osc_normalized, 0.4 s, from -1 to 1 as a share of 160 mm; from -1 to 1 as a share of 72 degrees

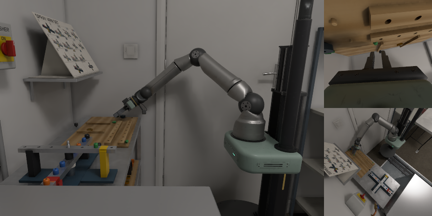R 734 -227 58, 79 24 -57, -18 97 15, 19. Base. Camera 478 1070 403, -1 -97 -23, -100 1 1

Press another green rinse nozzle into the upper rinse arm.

[-0.006, -0.006, 0.008, 0.036, -0.065, 0.008, 0.65, 0.000, 0.000, 0.000]
